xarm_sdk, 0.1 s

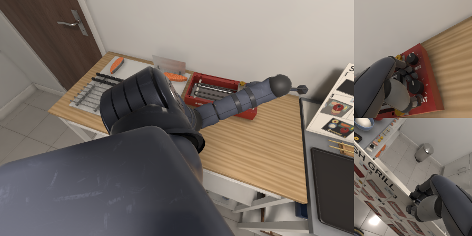R 417 -375 334, -16 14 -98, 73 -65 -21, 0, tips 15 38 124, 21 53 125, 4 50 126, -12 46 122, -27 50 109. L 545 415 82, -1 0 -100, -38 -92 1, 37, tips 15 -21 124, 24 -73 125, 6 -73 125, -10 -41 58, -22 -41 53. Base. Head 73 56. Camera 72 68 645, 17 53 -83, 95 -30 0
right.set_servo_cartesian([417.0, -374.9, 334.0, -168.0, 0.2, 48.1])
right.set_gripper_position(0)
right.move_thumb(14.6, 38.5, 124.3)
right.move_index(20.8, 53.0, 124.9)
right.move_middle(3.6, 49.9, 125.9)
right.move_ring(-12.1, 46.3, 121.6)
right.move_little(-27.5, 49.6, 108.7)
left.set_servo_cartesian([545.4, 415.5, 81.9, 179.7, 0.8, -22.3])
left.set_gripper_position(324)
left.move_thumb(14.9, -21.1, 123.7)
left.move_index(24.1, -72.5, 124.9)
left.move_middle(5.7, -72.9, 125.0)
left.move_ring(-9.9, -40.6, 58.1)
left.move_little(-22.1, -40.7, 53.0)
base.move(0.0, 0.0, 0.0)
head.move(72.5, 56.0)

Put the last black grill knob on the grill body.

right.set_servo_cartesian([416.4, -374.8, 335.0, -168.0, 0.2, 48.1])
right.move_thumb(12.8, 54.3, 118.3)
right.move_index(20.1, 43.3, 120.9)
right.move_middle(4.2, 44.9, 123.1)
right.move_ring(-11.5, 43.7, 120.3)
right.move_little(-27.5, 49.5, 108.6)
left.set_servo_cartesian([544.6, 415.7, 86.9, 179.7, 0.8, -22.3])
left.set_gripper_position(345)
left.move_thumb(15.0, -20.4, 123.7)
left.move_index(24.0, -74.1, 124.9)
left.move_middle(5.7, -73.3, 125.1)
left.move_ring(-9.9, -41.0, 62.2)
left.move_little(-21.1, -39.8, 58.3)
base.move(0.0, 0.1, 0.0)
